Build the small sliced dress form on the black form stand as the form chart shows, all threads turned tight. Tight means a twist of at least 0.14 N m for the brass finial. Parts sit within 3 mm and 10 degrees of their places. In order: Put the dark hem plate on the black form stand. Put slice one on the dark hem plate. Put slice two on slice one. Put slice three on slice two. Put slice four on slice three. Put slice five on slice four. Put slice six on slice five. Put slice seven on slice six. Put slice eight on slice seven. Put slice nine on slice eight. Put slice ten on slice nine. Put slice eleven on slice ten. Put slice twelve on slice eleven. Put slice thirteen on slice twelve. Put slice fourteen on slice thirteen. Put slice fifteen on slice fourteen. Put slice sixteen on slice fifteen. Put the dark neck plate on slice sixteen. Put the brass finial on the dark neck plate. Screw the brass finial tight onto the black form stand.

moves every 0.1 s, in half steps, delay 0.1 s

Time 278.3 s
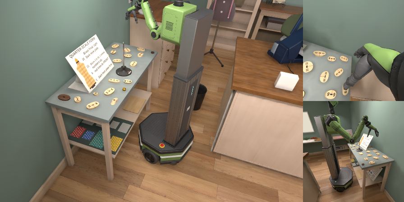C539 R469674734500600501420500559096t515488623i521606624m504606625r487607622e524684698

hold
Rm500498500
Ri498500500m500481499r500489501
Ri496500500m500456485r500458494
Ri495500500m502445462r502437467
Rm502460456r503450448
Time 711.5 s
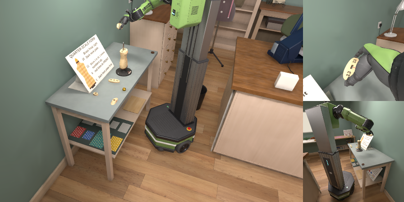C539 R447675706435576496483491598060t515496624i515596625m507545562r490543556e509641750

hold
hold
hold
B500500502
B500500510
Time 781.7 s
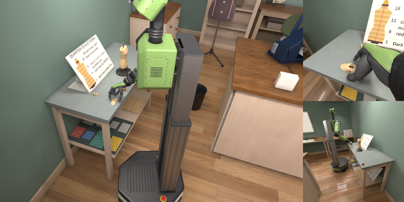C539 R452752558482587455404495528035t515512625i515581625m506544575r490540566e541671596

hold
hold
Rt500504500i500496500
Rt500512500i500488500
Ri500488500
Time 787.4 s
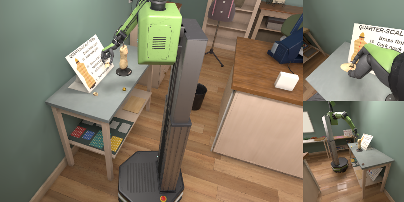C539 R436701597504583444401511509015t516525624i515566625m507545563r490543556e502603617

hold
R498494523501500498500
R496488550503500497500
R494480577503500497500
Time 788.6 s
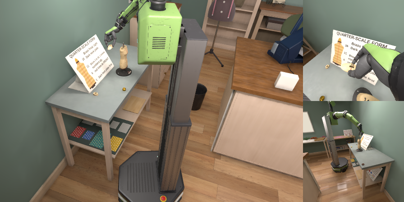C539 R438684640501586449402510514015t516525624i515565625m507545563r490543556e497599617

R556460577500510511500t501515496i502485495
R575476566499512514500t501516496i502484495
R585492552496514516500t501517496i502483495
R576510530497512514500
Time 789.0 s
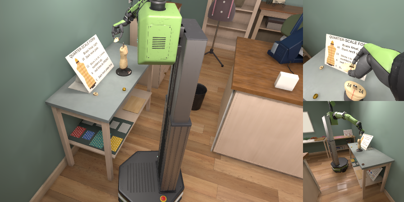C539 R451678654489585449403501523014t516526624i515565625m507545563r490543556e504606617

R555516513498510512500
R529512503t501511497i502488497m500500499
Rt500507498i501493498
R499500497
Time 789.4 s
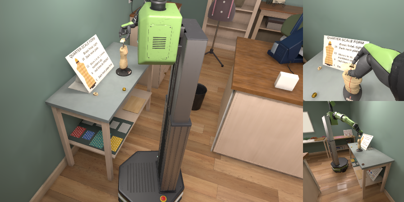C539 R459681656482584448404496527014t516526624i515565625m507545562r490543556e508611615

Rm500500501
hold
R500504500
R498508499501502498500
R499512497503502499500
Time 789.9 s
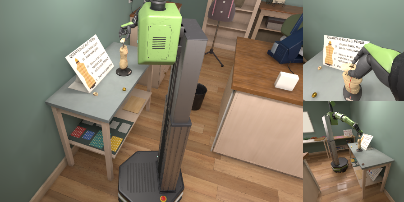C539 R459681656482584449404496527015t516525624i515566625m507545563r490543556e508611615

R499510497
R501510498502502501500
R500508500502502501500
R500508500
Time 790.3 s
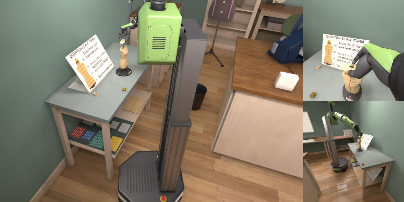C539 R459684656482584450404496528015t516525624i515566625m507545563r490543556e509612615

R498508499503500499500
R499508497503500499500
R500508500
R501510498504502501500
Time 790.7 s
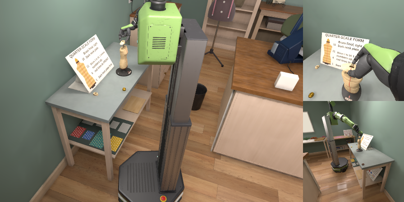C539 R458685656482585451404496529015t516525624i515566625m507545563r490543556e509612615

R501510498
R501510498
R501512498503500499500
R500510500
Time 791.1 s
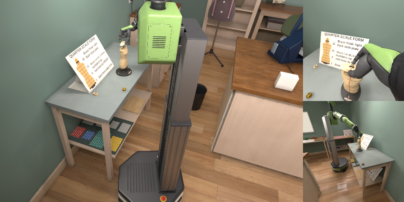C539 R459688656481586453405495530015t516525624i515565625m507545563r490543556e510613615

R498508499504502500500
R501512498
R501510498
R500508500504500501500
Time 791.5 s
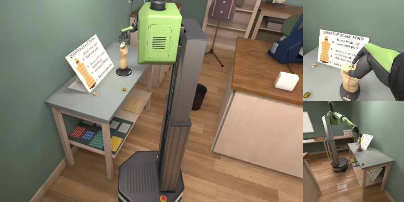C539 R459690656481587455405495530015t515525624i515565625m507545563r490543556e511614614

R498510499
R498510499503502499500
R501510498503502499500
R501510498
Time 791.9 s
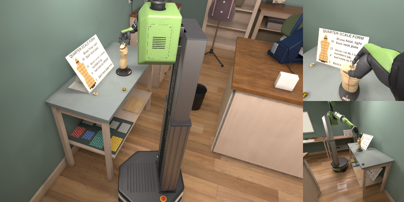C539 R458692656480588457405494531015t515525624i515565625m507545563r490543556e511614614

R501510498504500501500
R498508499
hold
R500500500
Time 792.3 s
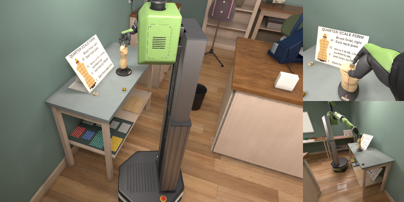C539 R458694656480589459405493531015t515525624i515565625m507545563r490543556e512615614

hold
hold
R500502500
R500506500
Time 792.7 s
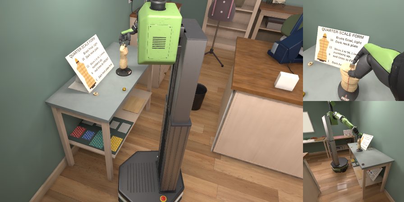C539 R459694656480589459405493531015t515525624i515565625m507545563r490543556e512615614

R500506500
hold
hold
hold
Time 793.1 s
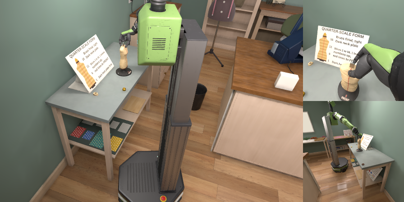C539 R459695656480589458405493531015t515525624i515565625m507545563r490543556e512616614

hold
Rt501504499i501496499
Rt500501500i500499500
Rt500499500i500501500
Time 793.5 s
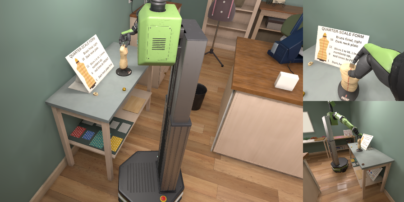C539 R459695656480589458405493531016t516524624i515566625m507545563r490543556e512616614

R502494501t500497500i500503500
R505474510498500499500t500496500i500504500
R510456523t500493500i500508500m500499502r500499502
R520452542500506494500t500492500i500511500m500499506r500499505
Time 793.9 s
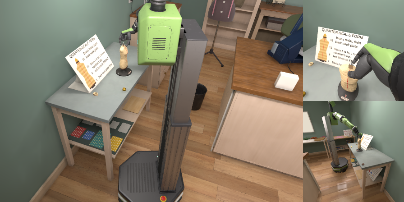C539 R460690658480588458405493531023t515520624i515571625m507544564r490543556e510614614

R529464552502516488500m500499507r500499505
R530490555506524485500m500500506r500499505
R529518548507530483500m500500505r500499505
R526538538507534483500r500499504
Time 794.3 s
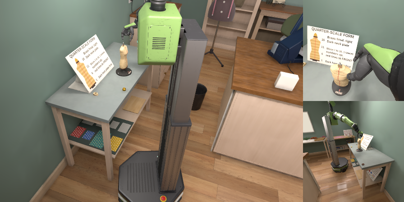C539 R466688669483591463411501545032t515514624i515579625m507544572r490541563e510612615

R524546531508536486500r500499503
R525554523507536488500
R525558514506536490500
R523564507505536491500m499500501
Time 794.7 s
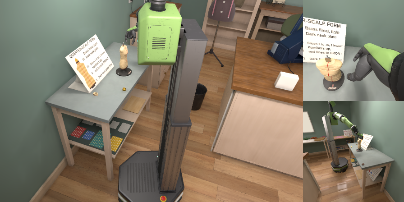C539 R471699674483594471425507566032t515514624i515579625m507544574r490540566e513614615

R521564502507538492500
R520566493507538494500
R519564484506538496500
R520564476505538498500
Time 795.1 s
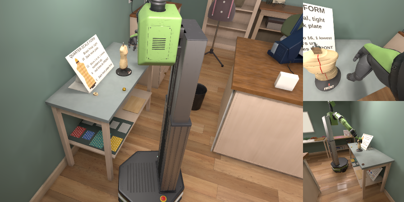C539 R475712673480596480446507584032t515514624i515579625m506543574r490540566e518617613

R518560470505538498500
R514556465507538498500
R511552459506538500500
R510548452506538502500
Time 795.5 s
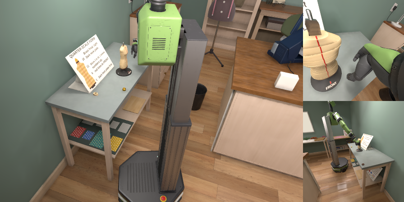C539 R478724667477597489471504596032t515514624i515579625m506543574r490540566e523621610

R507544449506538502500
R505540444506538502500
R504534441506538502500
R501528438506538502500
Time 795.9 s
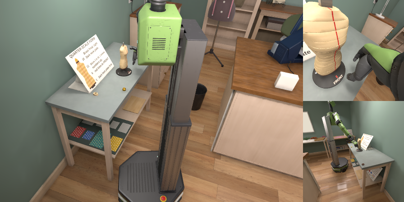C539 R479733656474596499498500600032t515514624i515579625m506543574r490540566e528628606

R499522435504538501500
R496518432504538501500
R494514433504538501500
R492510432504538501500
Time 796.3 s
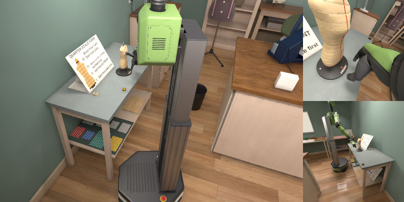C539 R478737643473596510526497597032t515514624i515579625m506543574r490540566e531636601

R489504429504538501500
R488500427502538501500
R486496426503538499500
R486492426503538499500
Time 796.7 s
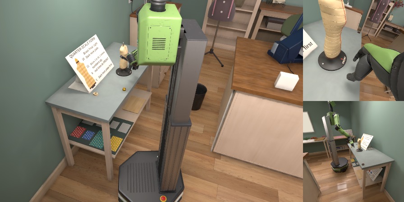C539 R476737629477595519551495586032t515514624i515579625m506543574r490540566e531646593

R483490427501536498500
R487490439501530498500
R490490455499522497500
R495494474501512498500
